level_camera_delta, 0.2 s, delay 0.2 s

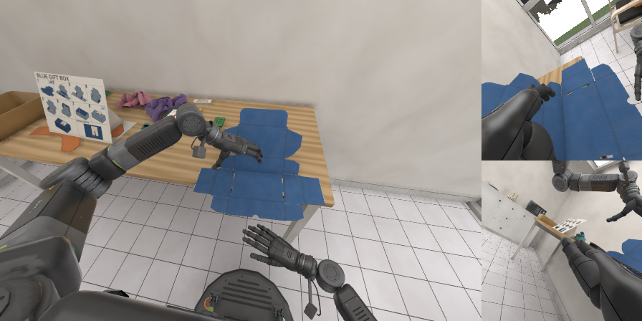R 61 657 141, -60 76 25, -65 -64 41, 29, tips 55 104 74, 26 143 97, 4 153 102, -18 144 97, -40 123 85. L -16 428 361, 6 100 1, -99 6 -14, 96, tips 15 32 110, 21 -125 111, 4 -126 112, -12 -126 109, -29 -119 90. Base. Head 10 45. Camera 1358, -1 74 67, 100 1 0

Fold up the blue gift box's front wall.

R500500500t500500500i500500500m500500500r500500500 L508505504500506503500t500494505i500509508m500510508r500510507l500507506 B500500500 E499500
